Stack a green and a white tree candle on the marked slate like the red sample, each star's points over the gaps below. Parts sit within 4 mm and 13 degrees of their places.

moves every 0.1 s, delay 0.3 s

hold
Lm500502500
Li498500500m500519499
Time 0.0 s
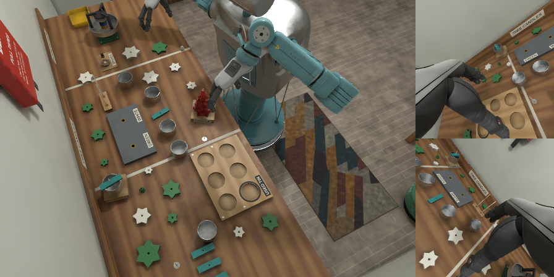C561 R455685480500600500426500433096t515488623i521606624m504606625e441665556 L516677384500600500574500567096t515512623i521394624m504394625e594662375

Li496500500m500544485
Li495500500m501555462
Lm502541456
Li498500500m502517469
hold
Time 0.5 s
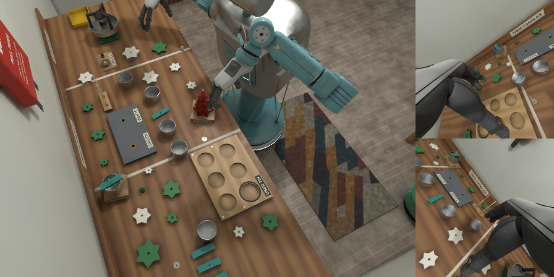C561 R455685480500600500426500433096t515488623i521606624m504606625e441665556 L516677384500600500574500567086t515512623i518395624m504428617e594662375

Lm500501494
Lm500500496
Rm500498500 Lm500500497
Ri498500500m500481499
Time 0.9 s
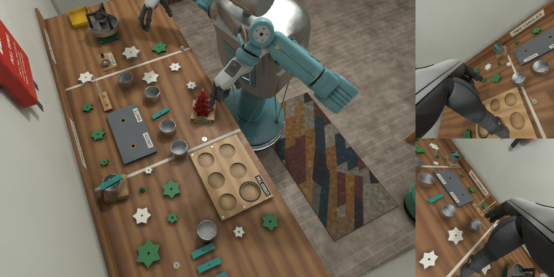C561 R455685480500600500426500433096t515488623i521606624m504606625e441665556 L516677384500600500574500567072t515512623i516395624m506456578e594662375

Ri496500500m500456485
Ri495500500m501445462
Rm502459456
Ri498500500m502483469
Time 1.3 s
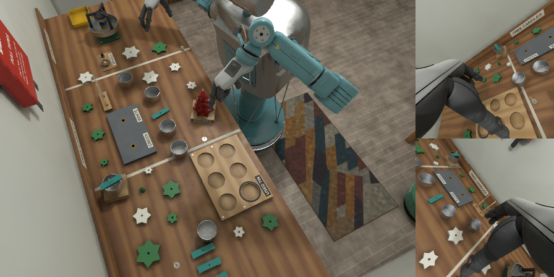C561 R455685480500600500426500433096t515488623i520606624m504594625e441665556 L516677384500600500574500567072t515512623i516394624m506456575e594662375

Rm501496487
Rm500499494
Rm500500495
R501497500 L501497501e497502498
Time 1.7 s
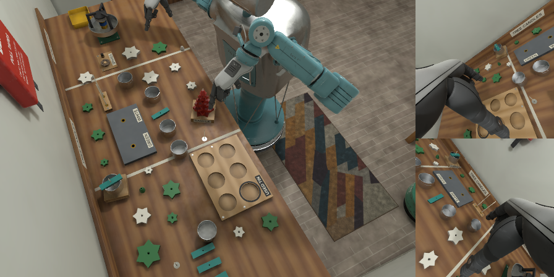C561 R455685480500600500426500433071t515488623i516605624m506544580e441665556 L516677384500600500574500567072t515512623i516394624m506456575e594662375

R501490501e495500493 L501490501e493501496
R502482502e493497489 L501482501e490497497
R501477501499500501500e495492488 L501476502499500501500e488493498
R501472501e498487489 L501472501e488489500
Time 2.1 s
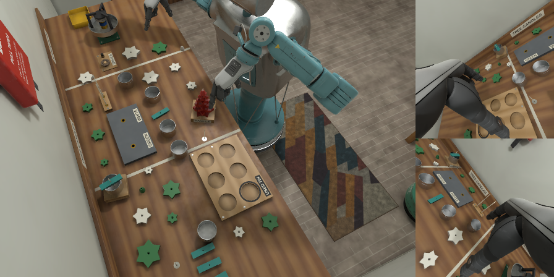C561 R455684480500600500426500433072t515488623i516605624m506544574e441664556 L516676384500600500574500567072t515512623i516394624m506456575e594663375

R500473500e500485492 L501473500500500500500e490486502
R499478500e501485495 L500478500e493486503
R499480500e501486496 L499480500e495486503
R500479500e501485495 L499480500e495486503
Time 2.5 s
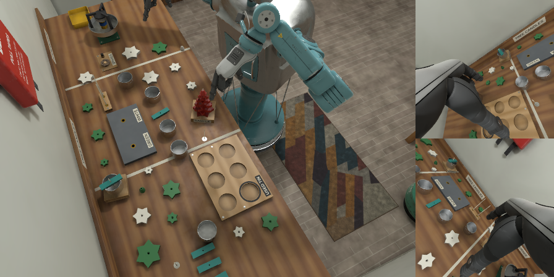C561 R456673481499600499426499432072t515488623i516605624m506544574e439661552 L517665385499600499574501567072t515512623i516394624m506456575e589660374

R500478499e501485494 L499479499e493487503
R499482498501500499500e501487494 L499482498e492489503
R498488498e500492495 L498488498500500499500e493493502
R498496499e499500494 Le492500499
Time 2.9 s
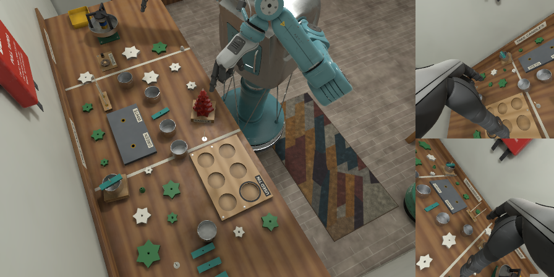C561 R456664481499600499426499432072t515488623i516605624m506544574e439655550 L517656385499600500574501567072t515512623i516394624m506456575e587654376

Re498504496 L499500499
hold
hold
hold
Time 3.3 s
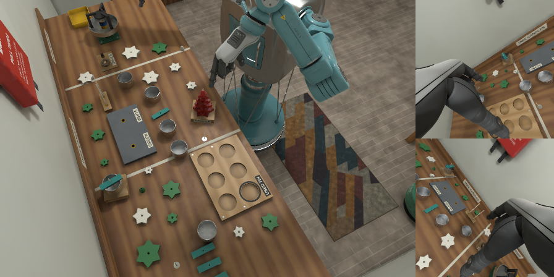C561 R455660480500600500426500432072t515488623i516605624m506544574e439652547 L516652384500600500574500567072t515512623i516394624m506456575e584651376

hold
B501503498
B505511492
B511522484
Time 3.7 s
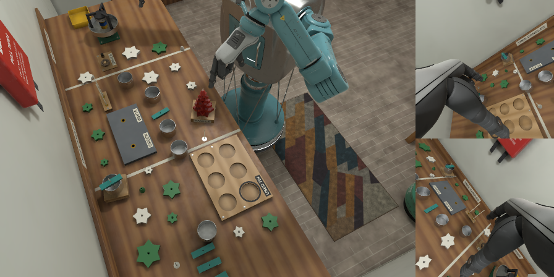C561 R455660480500600500426500432072t515488623i516605624m506544574e439652547 L516652384500600500574500567072t515512623i516394624m506456575e583651376

L500501498501500500500 B517533476
B522542469
B526549463
B529554460
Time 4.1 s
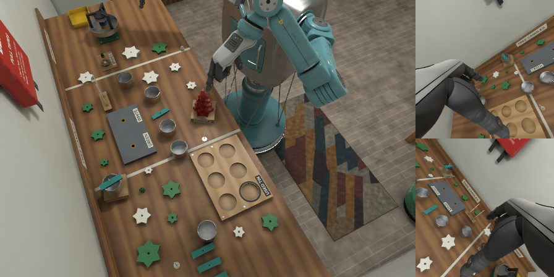C561 R456660477500600500424500435072t515488623i516605624m506544574e441652545 L514651379500600500576500565072t515512623i516394624m506456575e582651371

B530555459
B529554459
B527551462
B523545466
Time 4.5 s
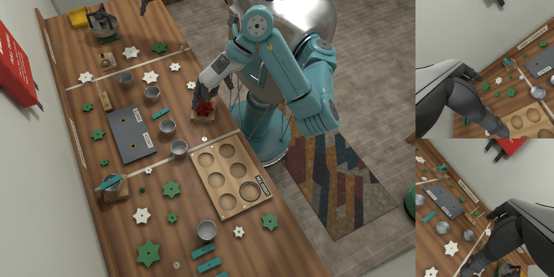C561 R459660466500600500417500444072t515488623i516605624m506544574e451652536 L505652362500600500583500555072t515512623i516394624m506456575e572651348

B519536472
B514527480
L500499502 B508516488
hold
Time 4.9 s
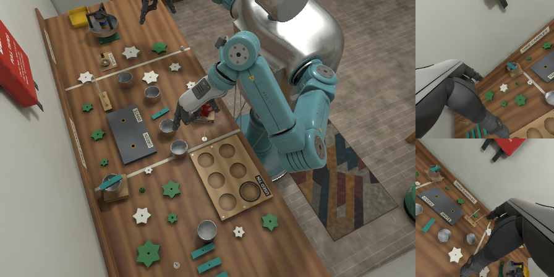C561 R461660454500600500411500454072t515488623i516605624m506544574e461652524 L494652346500600501589500546072t515512623i516394624m506456575e559651324

hold
hold
hold
hold
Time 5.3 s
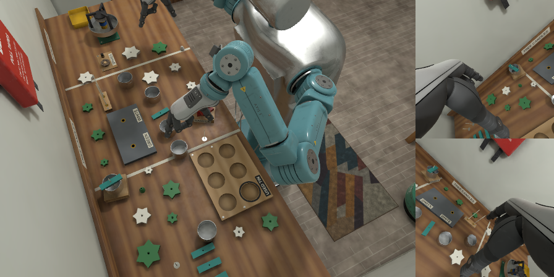C561 R461660451500600500410500456072t515488623i516605624m506544574e464652520 L491652342500600501590500543072t515512623i516394624m506456575e553651315

hold
hold
R493506500499500499500t500504501i500497501e503502507
R484513499498500499500t500509501i500491501
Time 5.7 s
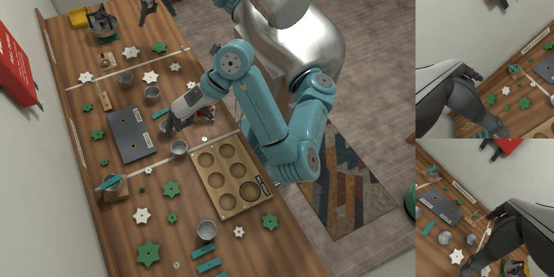C561 R461660452500600500410500456072t515488623i516605624m506544574e464652521 L491652343500600500590500543072t515512623i516394624m506456575e554651316

R473523500495500498500t500511501i500489501
R464530499494500497500t500513500i500488500
R460534499493500497500t500512500i500487500
R459534499493500498500t500512500i500487500
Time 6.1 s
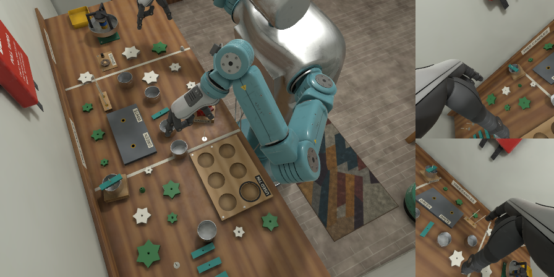C561 R456663451501600498410500456062t515494624i516598625m506544574e465654523 L491652343500600500590500543072t515512623i516394624m506456575e554651316

R459535499493500498500t500514500i500487500
R459535499494500497500t500513500i500488500
R459535499493501497500t500510500i500488500
R459534499493501497500t500509500i500489500
